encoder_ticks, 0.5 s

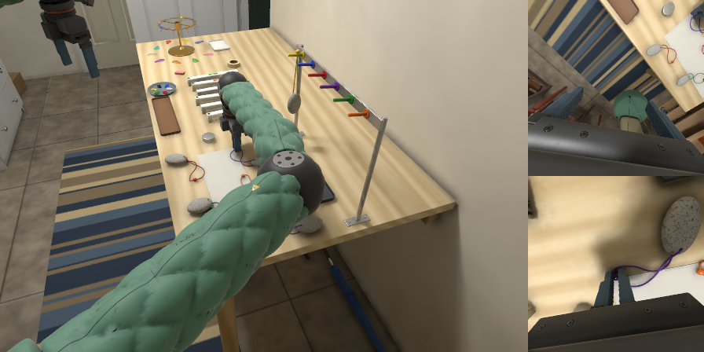R joints 88 6 -98 62 -88 82 -91, 923 127 14, 0 0 -100, -55 -84 0, 10. L joints 115 67 -95 115 106 -102 49, 643 382 318, 0 0 -100, 0 -100 0, 110. Torso joints 558. Camera 246 -478 688, 60 44 -66, 59 -81 0
3055,2114,934,2751,1048,2983,1014,10,3354,2810,970,3351,3260,883,2606,110,558

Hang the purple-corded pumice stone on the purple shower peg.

3071,2072,950,2642,1066,3013,951,0,3354,2809,970,3351,3260,883,2606,110,558
